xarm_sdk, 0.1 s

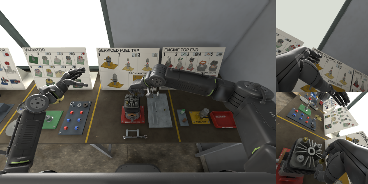R 479 9 185, 0 0 -100, 42 91 0, 9, tips 14 24 91, 15 55 91, 6 36 62, -8 34 54, -18 33 49. L 504 255 299, 38 -90 -22, -92 -35 -17, 81, tips 13 10 103, 18 -89 104, 3 -89 105, -11 -90 102, -24 -88 86. Base. Head 0 53. Camera 128 1 676, 60 0 -80, 0 -100 0
right.set_servo_cartesian([478.6, 8.8, 185.3, -179.9, 0.1, 155.2])
right.set_gripper_position(97)
right.move_thumb(14.3, 23.7, 90.6)
right.move_index(14.5, 54.6, 91.3)
right.move_middle(5.5, 36.3, 62.1)
right.move_ring(-8.1, 34.1, 53.7)
right.move_little(-18.3, 32.6, 49.2)
left.set_servo_cartesian([504.2, 255.4, 298.5, -142.9, -73.9, -105.5])
left.set_gripper_position(850)
left.move_thumb(12.6, 10.3, 103.3)
left.move_index(17.8, -89.0, 104.3)
left.move_middle(3.3, -89.5, 105.3)
left.move_ring(-10.6, -90.1, 102.1)
left.move_little(-23.6, -87.9, 85.7)
base.move(0.0, 0.0, 0.0)
head.move(-0.1, 52.8)

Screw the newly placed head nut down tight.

right.set_servo_cartesian([478.3, 7.6, 185.8, -179.9, 0.1, 155.2])
right.set_gripper_position(100)
right.move_thumb(14.1, 23.8, 90.5)
right.move_index(14.4, 54.6, 91.2)
right.move_middle(5.5, 36.4, 62.4)
right.move_ring(-8.1, 34.4, 54.6)
right.move_little(-17.3, 32.5, 50.4)
left.set_servo_cartesian([504.3, 255.6, 298.4, -142.7, -73.8, -105.6])
